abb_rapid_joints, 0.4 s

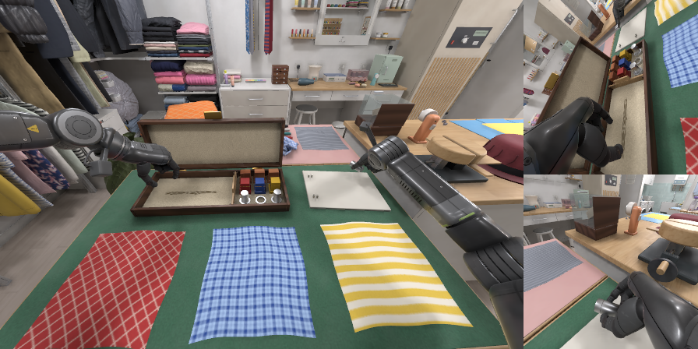R joints 71 48 -49 78 30 -73 98, 703 -416 858, 48 22 -85, 41 -91 0, 12, tips 15 27 124, 15 64 126, 7 45 64, -10 43 57, -22 42 52. L joints -30 135 29 96 -39 33 136, 569 258 927, 15 10 -98, -57 82 -1, 26, tips 15 -19 124, 15 -75 125, 6 -43 74, -10 -40 66, -21 -39 59. Torso joints 179. Base. Head -3 30. Camera 170 -5 1270, 77 -4 -64, -5 -100 1
T_ROB_R: MoveAbsJ [71.4,47.6,-48.9,78.0,30.0,-73.5,98.4], vmax, fine, tool0;
T_ROB_R: g_MoveTo 12.1;
T_ROB_R: Set_thumb [15.3,27.0,123.9];
T_ROB_R: Set_index [15.1,63.5,125.7];
T_ROB_R: Set_middle [6.6,44.7,63.9];
T_ROB_R: Set_ring [-10.0,42.6,57.3];
T_ROB_R: Set_little [-21.8,41.6,51.8];
T_ROB_L: MoveAbsJ [-30.4,135.5,28.7,96.0,-38.7,32.5,135.9], vmax, fine, tool0;
T_ROB_L: g_MoveTo 25.7;
T_ROB_L: Set_thumb [14.6,-18.5,124.3];
T_ROB_L: Set_index [15.1,-75.0,125.4];
T_ROB_L: Set_middle [6.2,-43.5,74.4];
T_ROB_L: Set_ring [-10.2,-40.1,66.3];
T_ROB_L: Set_little [-21.4,-39.2,59.5];
Set_torso [178.8];
Set_base [0.0,0.0,0.0];
Set_head [-2.9,30.0];

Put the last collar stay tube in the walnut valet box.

T_ROB_R: MoveAbsJ [66.8,57.1,-47.6,86.5,44.3,-63.0,84.0], vmax, fine, tool0;
T_ROB_R: g_MoveTo 0.0;
T_ROB_R: Set_thumb [16.0,33.6,122.4];
T_ROB_R: Set_index [16.6,56.2,123.3];
T_ROB_R: Set_middle [6.5,44.3,64.3];
T_ROB_R: Set_ring [-10.1,42.8,57.2];
T_ROB_R: Set_little [-21.2,41.1,52.3];
T_ROB_L: MoveAbsJ [-30.6,135.5,28.7,95.9,-38.7,32.4,135.9], vmax, fine, tool0;
T_ROB_L: g_MoveTo 25.5;
T_ROB_L: Set_thumb [14.8,-18.9,124.3];
T_ROB_L: Set_index [15.1,-74.6,125.4];
T_ROB_L: Set_middle [6.1,-43.4,74.4];
T_ROB_L: Set_ring [-10.4,-40.7,66.4];
T_ROB_L: Set_little [-21.1,-39.2,59.5];
Set_base [-0.1,-0.1,0.0];
